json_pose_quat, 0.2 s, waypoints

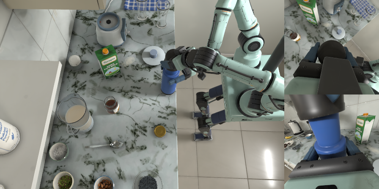R 386 79 179, 90 42 -9, 42 -91 0, 76. L 377 63 289, 41 -49 -76, -77 -64 0, 76. Camera 459 589 1092, 4 -41 -91, -100 -4 -2
{"right": {"position": [0.386, 0.079, 0.179], "rotation": [0.146, -0.721, -0.161, -0.658], "gripper": 0.076}, "left": {"position": [0.377, 0.063, 0.289], "rotation": [0.145, 0.851, -0.397, 0.311], "gripper": 0.076}}

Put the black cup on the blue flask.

{"right": {"position": [0.385, 0.079, 0.181], "rotation": [0.152, -0.718, -0.166, -0.659], "gripper": 0.066}, "left": {"position": [0.377, 0.063, 0.284], "gripper": 0.066}}
